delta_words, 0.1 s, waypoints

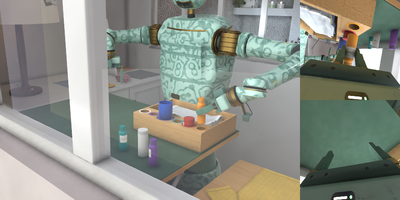R -197 368 1482, 0 100 0, 100 0 9, 110. L 191 368 1060, -71 53 46, -54 1 -84, 29. Base. Camera 517, 0 30 95, 100 -1 0

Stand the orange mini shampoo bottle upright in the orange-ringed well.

R right 1 close 1 L right 1 down 4 away 1 tipaway 1 tipleft 1 close 4 B500500500
